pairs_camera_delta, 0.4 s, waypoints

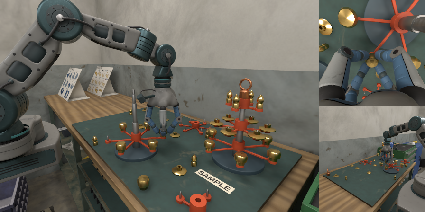R 15 86 638, 2 96 28, 2 -28 96, 25, tips 0 -22 156, 22 0 157, 0 22 157, -22 0 157. Base. Camera 339, -1 -96 -26

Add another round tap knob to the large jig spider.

position x=+0 y=+0 z=+0 grip=+10 thumb thumb_x=+0 thumb_y=-4 thumb_z=+0 index index_x=+6 index_y=+0 index_z=+0 middle middle_x=+0 middle_y=+5 middle_z=+0 ring ring_x=-5 ring_y=+0 ring_z=+0 | base forward=+0 left=+0 turn_left=+0.0
